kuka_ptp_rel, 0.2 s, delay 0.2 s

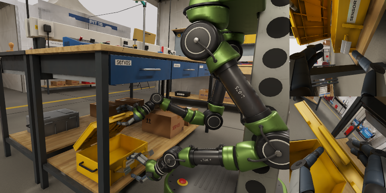R joints -28 2 111 34 -70 22, 565 112 301, 83 53 -20, 51 -54 67, 70, tips 0 -45 146, 12 44 147, -12 41 147. L joints 0 -44 116 -4 -33 6, 365 234 118, 98 6 -20, -19 -2 -98, 73, tips 0 46 146, 12 -44 147, -12 -44 147. Torso joints 112. Camera -103 817 585, 56 -81 -17, -82 -57 2

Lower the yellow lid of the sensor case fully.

R: PTP_REL {A1 -3.26, A2 -2.11, A3 0.21, A4 -5.60, A5 0.44, A6 0.76}
R: GRIP(72.1)
L: PTP_REL {A1 0.67, A2 0.23, A3 -0.41, A4 0.73, A5 0.22, A6 -1.11}
L: GRIP(73.3)
